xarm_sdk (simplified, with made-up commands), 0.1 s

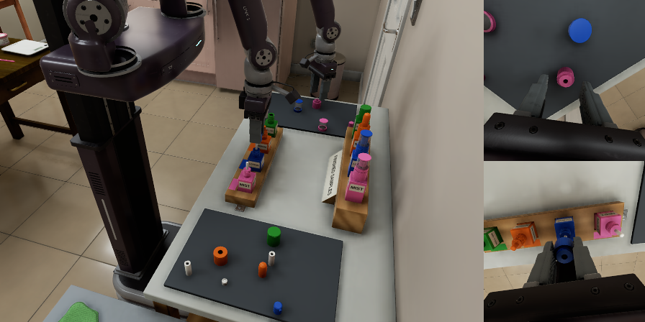R 348 -41 128, 0 0 -100, 4 -100 0, 29. L 470 379 60, 0 0 -100, -64 77 0, 49. Base. Camera 524 -780 646, -22 75 -62, 96 29 1
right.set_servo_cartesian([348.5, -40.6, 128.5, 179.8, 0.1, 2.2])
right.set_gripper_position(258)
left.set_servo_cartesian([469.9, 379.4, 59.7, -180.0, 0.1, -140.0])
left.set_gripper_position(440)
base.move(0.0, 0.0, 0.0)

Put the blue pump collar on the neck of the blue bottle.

right.set_servo_cartesian([349.4, -42.8, 128.7, 179.8, 0.1, 2.2])
right.set_gripper_position(177)
left.set_servo_cartesian([469.8, 376.9, 59.4, -179.9, 0.1, -140.0])
base.move(0.1, 0.0, 0.0)
